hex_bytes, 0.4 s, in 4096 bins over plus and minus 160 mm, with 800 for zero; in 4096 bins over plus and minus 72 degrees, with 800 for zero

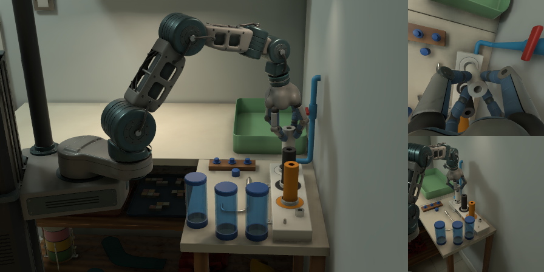R 233 650 1508, 19 98 4, 76 -12 -63, 33, tips 0 -25 156, 26 0 156, 0 26 156, -26 0 157. Base. Camera 812, -1 40 92, 100 3 0

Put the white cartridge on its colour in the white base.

7DD7D28598047EC7FEE30800800800800800800800800800800800800800800800
